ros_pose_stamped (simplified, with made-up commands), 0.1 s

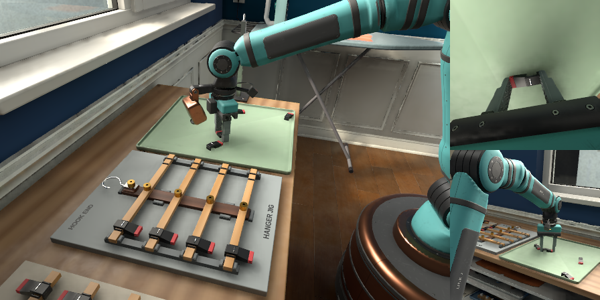R 819 -12 18, 0 0 -100, -48 88 0, 49. Base. Camera 738 764 467, 7 -83 -55, -99 -12 4
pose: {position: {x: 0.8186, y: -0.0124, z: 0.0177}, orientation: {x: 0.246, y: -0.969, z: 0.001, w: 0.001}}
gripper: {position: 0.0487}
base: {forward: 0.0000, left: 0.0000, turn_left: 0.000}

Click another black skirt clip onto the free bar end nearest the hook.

pose: {position: {x: 0.8192, y: -0.0116, z: 0.0278}, orientation: {x: 0.246, y: -0.969, z: 0.000, w: -0.002}}
gripper: {position: 0.0389}
